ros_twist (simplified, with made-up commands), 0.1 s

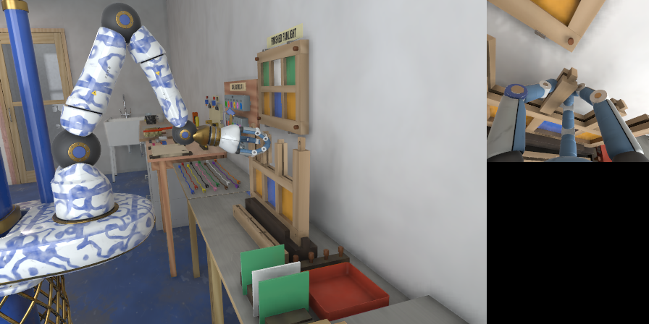R 585 49 1085, 98 -6 -21, -6 -100 2, 10, tips 0 -26 145, 4 4 145, -5 4 146. Base. Camera 231 -914 1263, 27 94 -22, 96 -29 -4

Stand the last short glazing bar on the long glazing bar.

twist: {linear: {x: 0.000, y: 0.000, z: -0.013}, angular: {x: 0.00, y: 0.00, z: 0.00}}
gripper: {position: 0.028}
thumb: {thumb_x: 0.000, thumb_y: 0.000, thumb_z: 0.000}
index: {index_x: 0.000, index_y: 0.000, index_z: 0.000}
middle: {middle_x: 0.000, middle_y: 0.000, middle_z: 0.000}
cmd_vel: {linear: {x: 0.000, y: 0.000}, angular: {z: 0.00}}
